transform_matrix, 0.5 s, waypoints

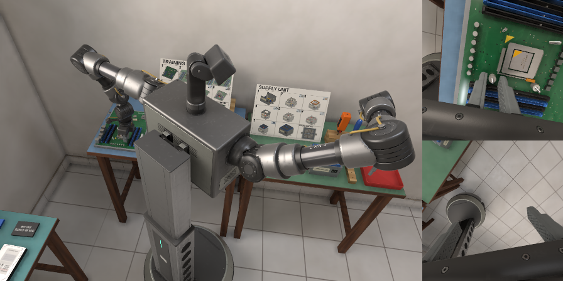R 401 -490 1267, 0 0 -100, 0 -100 0, 110. L 68 549 888, -6 9 -99, 82 57 0, 19. Base. Camera -523 -547 2129, 53 44 -73, 67 -74 4
right matrix: 1.000 0.001 -0.002 0.401 0.001 -1.000 0.003 -0.490 -0.002 -0.003 -1.000 1.267; gripper: 0.110
left matrix: -0.564 0.824 -0.062 0.068 0.819 0.567 0.090 0.549 0.110 0.000 -0.994 0.888; gripper: 0.019
base: 0.000 0.000 0.000

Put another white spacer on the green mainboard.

left matrix: -0.581 0.811 -0.063 0.113 0.807 0.584 0.084 0.519 0.105 -0.002 -0.994 0.920
